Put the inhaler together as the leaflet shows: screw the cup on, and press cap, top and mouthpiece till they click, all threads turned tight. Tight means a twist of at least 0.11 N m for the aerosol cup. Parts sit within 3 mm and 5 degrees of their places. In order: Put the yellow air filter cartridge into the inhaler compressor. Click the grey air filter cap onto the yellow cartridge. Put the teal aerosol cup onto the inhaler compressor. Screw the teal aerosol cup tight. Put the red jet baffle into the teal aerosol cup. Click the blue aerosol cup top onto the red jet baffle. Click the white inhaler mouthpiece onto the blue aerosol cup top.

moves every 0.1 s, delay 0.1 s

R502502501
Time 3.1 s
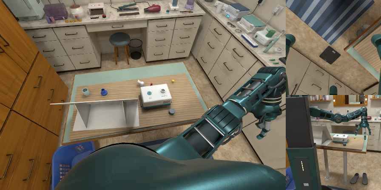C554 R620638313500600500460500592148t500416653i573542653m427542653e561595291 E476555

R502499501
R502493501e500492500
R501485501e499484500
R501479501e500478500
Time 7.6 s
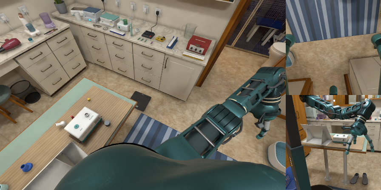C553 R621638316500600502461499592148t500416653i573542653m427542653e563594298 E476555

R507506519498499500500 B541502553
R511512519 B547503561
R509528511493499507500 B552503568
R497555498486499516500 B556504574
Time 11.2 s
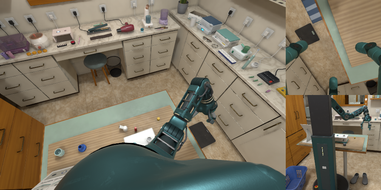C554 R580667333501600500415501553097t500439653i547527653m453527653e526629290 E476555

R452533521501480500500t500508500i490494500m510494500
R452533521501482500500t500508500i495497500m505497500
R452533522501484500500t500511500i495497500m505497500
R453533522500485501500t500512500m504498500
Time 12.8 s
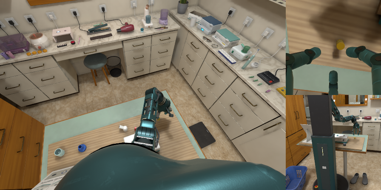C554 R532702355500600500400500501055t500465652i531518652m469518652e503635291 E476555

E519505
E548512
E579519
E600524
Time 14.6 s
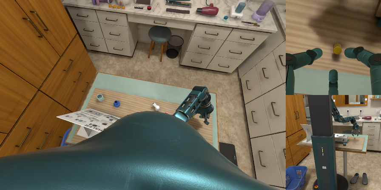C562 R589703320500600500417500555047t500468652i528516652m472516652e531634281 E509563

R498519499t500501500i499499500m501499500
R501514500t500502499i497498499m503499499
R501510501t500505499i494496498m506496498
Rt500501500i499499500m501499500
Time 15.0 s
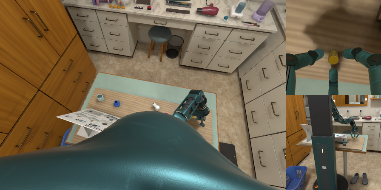C562 R587711319500600500417500556041t500471652i525514652m475514652e531634281 E509563

R500503500t500503499i496498499m504498499
Rt500497501i503502501m497502501
Ri503502501m497502501
hold
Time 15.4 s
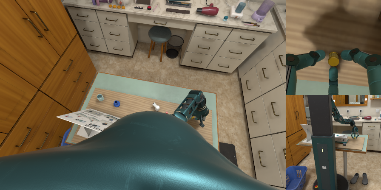C562 R587712319500600500417500556034t500474651i521512651m479512651e532634282 E509563

hold
R501502501
R501503501
hold
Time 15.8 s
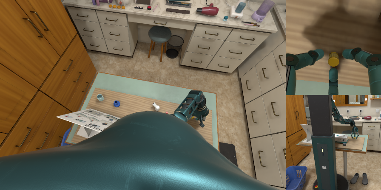C562 R587712319500600500417500556041t500471652i525514652m475514652e532634282 E509563

hold
hold
R501501501500499500500t500505500i496498500m504498500
Rt500511500i491495500m509495500
R500501500500499500500t500512500i490494500m510494500
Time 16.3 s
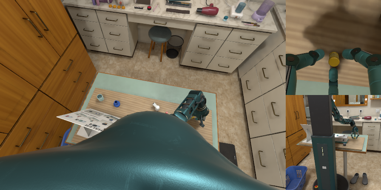C562 R588712319500600500417500556036t500474652i523513652m477513652e532634282 E509563

R500502500500498500500t500512500i490494500m510494500
Rt500502499i497499499m502499499
Rt500504498i494497497m506497497
Rt500507496i490494494m510494494
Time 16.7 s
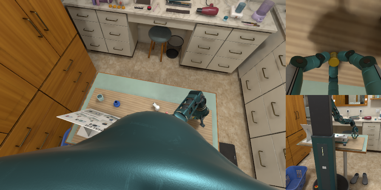C562 R588712319500600500416500554019t500483653i516509653m484509652e532634282 E509563

hold
R500499500
R497490498
R492480494500498500500
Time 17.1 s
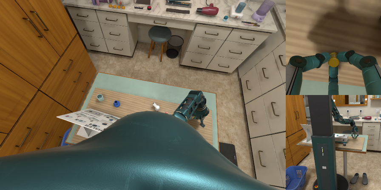C562 R587711319500600500416500554016t500484652i515508652m486508652e531634281 E509563

R483472487500496500500
R474468479500495500500
R466466473500493500500
R461466471500492501500
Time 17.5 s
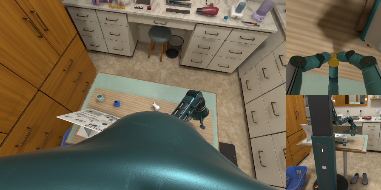C562 R579698312501600500413500549016t500484652i515508652m486508652e522640272 E509563

R456469470499493501500
R454473470499495501500
R455479473
R459486477
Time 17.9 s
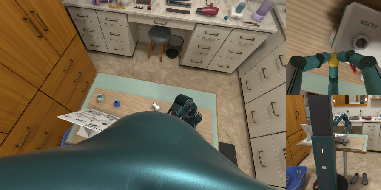C562 R560685299501600500409500541016t500484652i515508652m486508652e508646256 E509563

R469496483499501501500
R481505489499502501500
R492507495500502501500
hold
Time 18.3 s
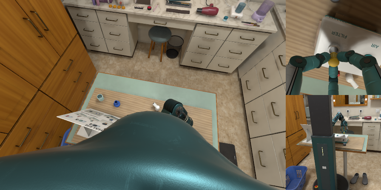C562 R548683293500600500409500542016t500485652i515508652m486508652e501646247 E509563

R500502500
hold
hold
hold
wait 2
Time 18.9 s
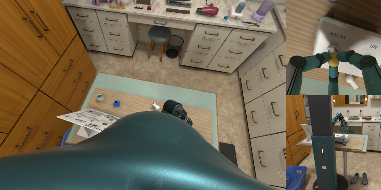C562 R548683293500600500410500543016t500485652i515508652m486508652e501646246 E509563

R501504501
R502508501
R502510500
R501509500
R500508500
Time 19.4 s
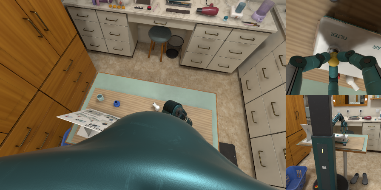C562 R549685293500600500410500543016t500485652i515508652m486508652e501646245 E509563

R500508500
R500508500
R500508500
hold
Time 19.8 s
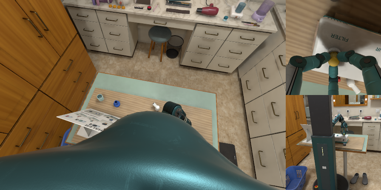C562 R549689293500600500410500543016t500485652i515508652m486508652e500646245 E509563

hold
hold
hold
Rt500505498i493495497m507496497
R500502500500501500500t500502499i498498499m502499499
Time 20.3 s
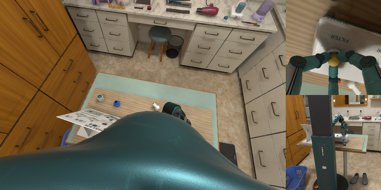C562 R549690293500600500410500543016t500485652i515508652m486508652e500646245 E509563

R500502500500502500500t500499500i501500500m499500500
R500501500500502500500t500498500i501501500m499501500
R500499500500502500500t500498500i502501500m499501500
R501496500500502500500t500498500i502501500m498501500
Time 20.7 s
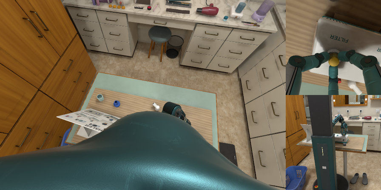C562 R548690293500600500411500545020t500483652i516509652m484509652e500646245 E509563

R502492498500505500500t500494500i505503500m495503500
R505489495500509500500t500488500i509505500m490506500
R511492486500514500500t500484500i513508500m486508500
R517498475500519500500t500482500i516509500m484509500
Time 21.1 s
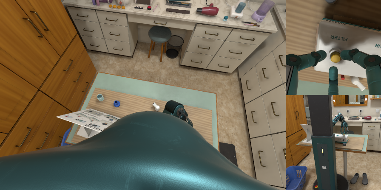C562 R550686291500600501416500554036t500473652i523513652m477513652e501646246 E509563

R519508463499525500500
R518516454499530500500
R511522452499534500500
R501526455499534499500
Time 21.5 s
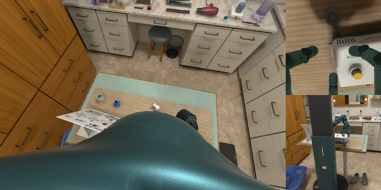C562 R558689274499600501443499582067t500459652i536521652m464521652e500646246 E509563

R489526465499528499500
R480524476499522500500
R481522486499518500500
R488520493499514500500
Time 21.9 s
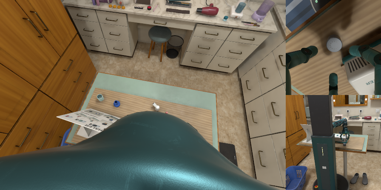C562 R552700261500600500480500598067t500458652i537521652m464521652e494646243 E509563

R494513498500508500500
hold
hold
hold
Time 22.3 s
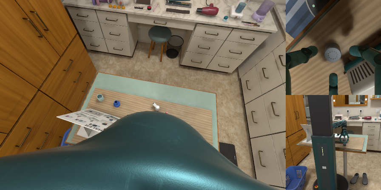C562 R550704260500600500490500600067t500458652i537521652m464521652e492645242 E509563

R501506500500501500500t500502500i498499500m502499500
R502512500500502500500t500501500
R502516500t500505499i493496499m507496499
R501517501t500499500i500500501m500500501
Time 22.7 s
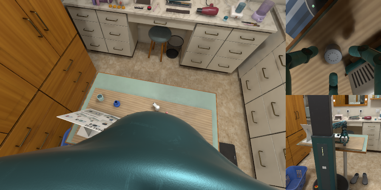C562 R550707260500600500492500600064t500459652i535520652m465520652e493646243 E509563

R500515500t500503500i496498500m504498500
R500511500t500500501i501500501m499500501
R500506500t500502500i496498499m504498499
Rt500500501i501500500m499501500
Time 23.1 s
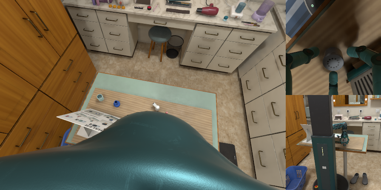C562 R550712260500600500492500600059t500462652i533519653m468519652e494646243 E509563

hold
hold
Rt500505500i495497500m505497500
R500502500500499500500t500511499i490494500m510494500
Rt500513500i490494500m510494500
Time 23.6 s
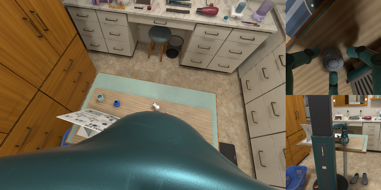C562 R550712260500600500492500600054t500465653i530517652m470518652e494646243 E509563

R500501500500499500500t500512500i490494500m510494500
R500501500500499500500t500506498i492495497m507496497
Rt500514493i481489490m519489490
Rt500523488i471483482m528484483
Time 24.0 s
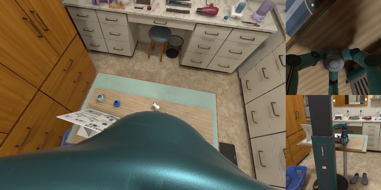C562 R551712260500600500490500600036t500474653i523513653m477513653e493646243 E509563

Ri472484482m527484483
R501499500t500524488i471483481m529483482
R501489500500499500500
R503477501500496500500
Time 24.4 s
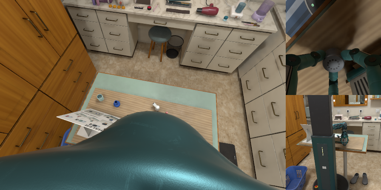C562 R551711260500600500490500599033t500475652i521512652m479512651e493646243 E509563

R508464505500487500500
R512456511500477500500
R511454521499469500500
R506458531499464500500
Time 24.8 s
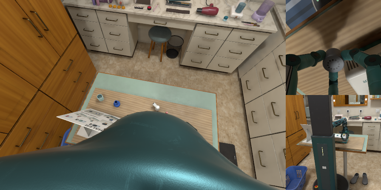C562 R554694263500600500466500594033t500475652i521512652m479512651e494646243 E509563

R499466542500461500500
R492474548500461500500
R487485548500466500500
R486495544501473501500
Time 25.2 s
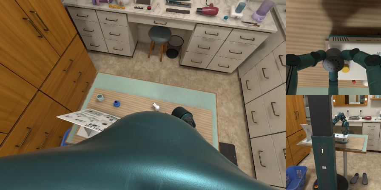C562 R553680281501600499421501562033t500475652i521512652m479512651e498646244 E509563

R488505532501481501500
R493511520501488501500
R497510509
R499504503501499500500
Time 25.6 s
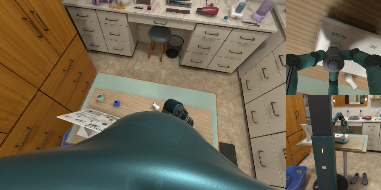C562 R549682293500600499408500540033t500475652i521512652m479512651e501646246 E509563

R500501500
hold
hold
R500502500
R500504500
